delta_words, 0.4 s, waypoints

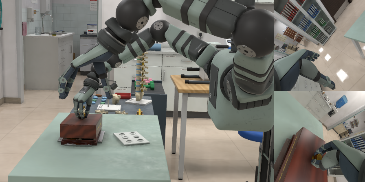R -201 393 1486, -7 100 2, -55 -2 -83, 12, tips 14 24 104, 20 47 105, 6 50 105, -8 36 47. L -105 173 844, 0 100 0, 100 0 -4, 81, tips 13 10 103, 18 -89 104, 3 -89 105, -11 -90 102. Base. Camera 482, 1 19 98, 100 -3 0

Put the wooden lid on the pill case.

R right 1 down 12 near 1 close 12t500511497i499493497m499492496r500500500 L right 1 tipaway 0 B500500500
